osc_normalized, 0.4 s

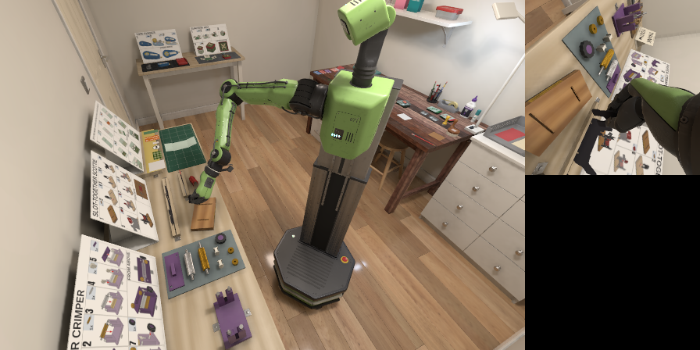R 407 -495 142, 29 -66 -69, 82 55 -18, 0, tips 15 39 124, 23 54 125, 6 51 125, -10 43 56. Base. Camera 867 105 940, -63 -36 -69, -49 87 0

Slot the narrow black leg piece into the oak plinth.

[0.044, 0.164, -0.015, 0.148, -0.045, 0.122, 0.99, 0.000, 0.000, 0.000, 0.000, 0.000, 0.000, 0.000, 0.000, 0.000, 0.000, 0.000, 0.000, 0.000, 0.000, 0.000]
